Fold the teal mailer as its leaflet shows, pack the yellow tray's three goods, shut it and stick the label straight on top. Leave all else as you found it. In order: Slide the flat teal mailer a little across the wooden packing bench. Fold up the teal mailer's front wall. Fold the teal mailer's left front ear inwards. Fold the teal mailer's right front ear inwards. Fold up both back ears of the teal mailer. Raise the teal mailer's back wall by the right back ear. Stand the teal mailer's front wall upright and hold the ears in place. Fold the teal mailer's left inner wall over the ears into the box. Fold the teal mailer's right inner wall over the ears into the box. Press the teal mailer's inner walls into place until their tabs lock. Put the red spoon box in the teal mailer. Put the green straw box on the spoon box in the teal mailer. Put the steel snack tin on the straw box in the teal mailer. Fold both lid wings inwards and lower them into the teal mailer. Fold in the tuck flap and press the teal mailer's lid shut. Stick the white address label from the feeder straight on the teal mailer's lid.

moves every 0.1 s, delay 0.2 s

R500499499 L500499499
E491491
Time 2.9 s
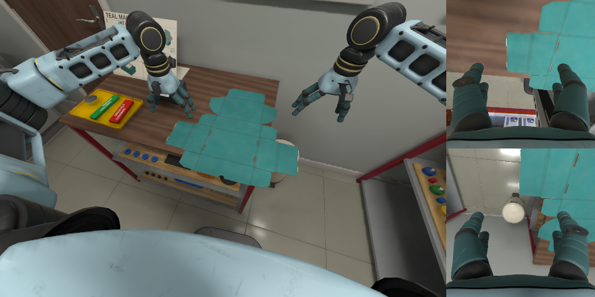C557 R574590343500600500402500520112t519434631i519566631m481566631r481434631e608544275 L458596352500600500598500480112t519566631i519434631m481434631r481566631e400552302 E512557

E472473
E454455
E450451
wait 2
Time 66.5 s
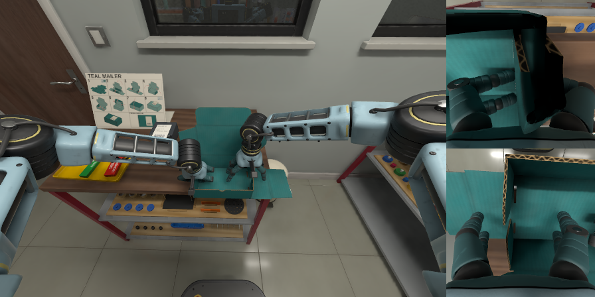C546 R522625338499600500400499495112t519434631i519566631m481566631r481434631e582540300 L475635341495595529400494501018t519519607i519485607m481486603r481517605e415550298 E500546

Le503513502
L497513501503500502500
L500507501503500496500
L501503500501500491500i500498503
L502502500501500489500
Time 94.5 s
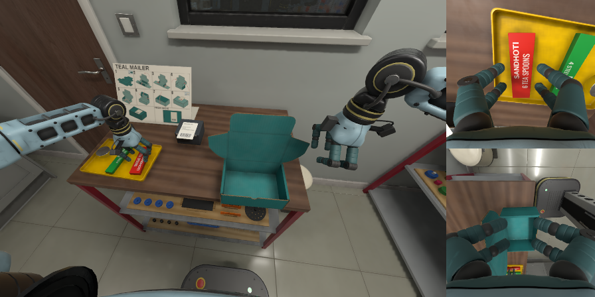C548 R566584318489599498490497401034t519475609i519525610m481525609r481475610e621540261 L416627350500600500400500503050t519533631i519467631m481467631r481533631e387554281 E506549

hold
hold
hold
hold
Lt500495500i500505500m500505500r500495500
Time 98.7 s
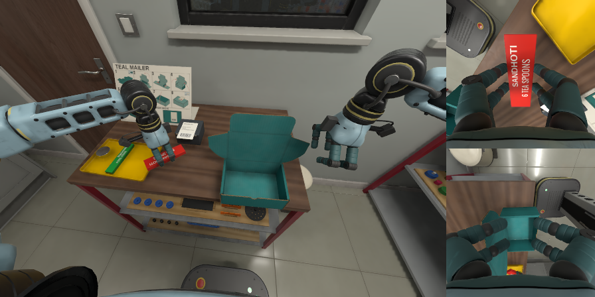C548 R566585318489599498490497401034t519475609i519525610m481525609r481475610e621540261 L455607334499600500455500589035t519526631i519474631m481474631r481526631e395547290 E506549

L563497475500536499500
L568497479500529499500
L576498484500519499500
L582498488
L587499490e578497527
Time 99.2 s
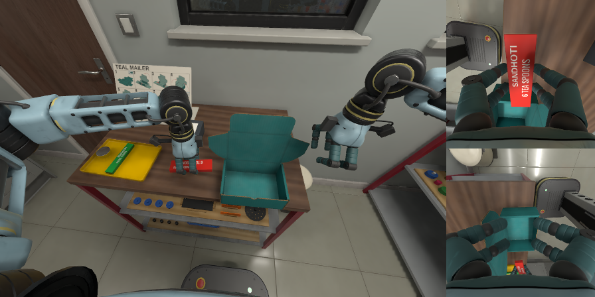C548 R566585318490599498490497401034t519475609i519525610m481525609r481475610e621540261 L480606325499600500504500600035t519525631i519474631m481474631r481526631e410545301 E506549

L588500491
L588504491
L582512492
L561534494
L536555497
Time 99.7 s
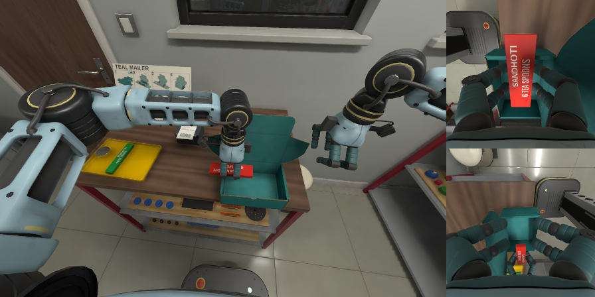C548 R566585317489599498490497401034t519475609i519525610m481525609r481475610e621540261 L513607322499600500510500599035t519526631i519474631m481474631r481526631e442545310 E506549

L514563498
L503556500501499499500
L499540500
L499524500
L499512500
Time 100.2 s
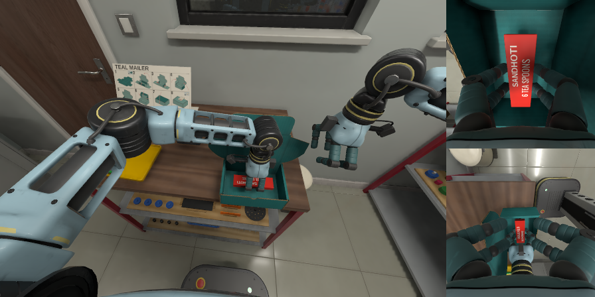C548 R565585317489599498490497401034t519475609i519525610m481525609r481475610e621540261 L526626321500600500510500600035t519526631i519474631m481474631r481526631e452556309 E506549

hold
hold
hold
hold
hold
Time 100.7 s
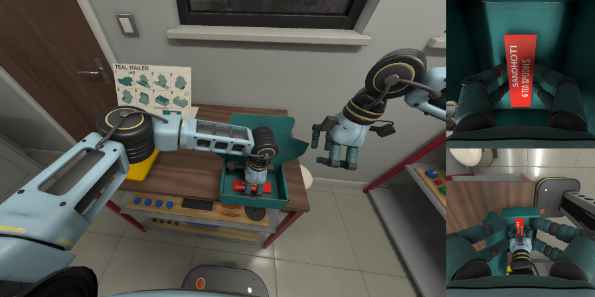C548 R566585317489599498490497401034t519475609i519525610m481525609r481475610e621540261 L526631321500600500509500600035t519525631i519474631m481474631r481526631e452557309 E506549

hold
hold
L498499499
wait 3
Lt500494499i500510498m500509498r500491498
Lt500498499i500503499m500503499r500497499
Lt500501500i500499500m500499500r500501500
Lt500503500i500497500m500497500r500503500
Lt500505500i500495500m500495500r500505500
Li500496500m500496500
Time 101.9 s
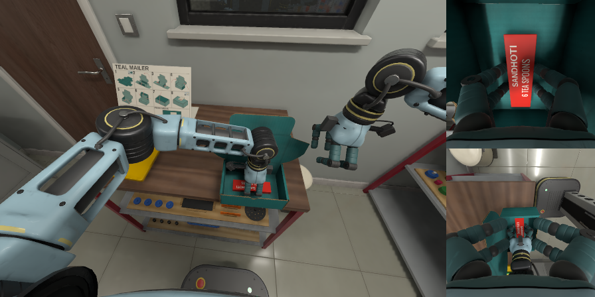C548 R566585317489599498490497401034t519475609i519525610m481525609r481475610e621540261 L526631321500600500509500600038t519527631i519472631m481473631r481528631e452557309 E506549

Lr500502500
Lr500501500
Lm500499500
hold
L499498500
L499492500
L499484499
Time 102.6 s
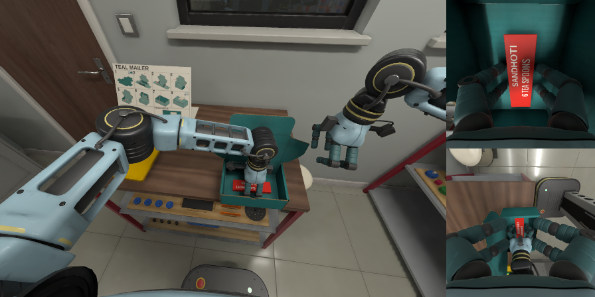C548 R566585317489599498490497401034t519475609i519525610m481525609r481475610e621540261 L526631321500600500509500600047t519531631i519468631m481469631r481531631e452557309 E506549

L499468499
L497453499500499500500
L485441500500491500500
L470440502500483500500
L448455504499477500500
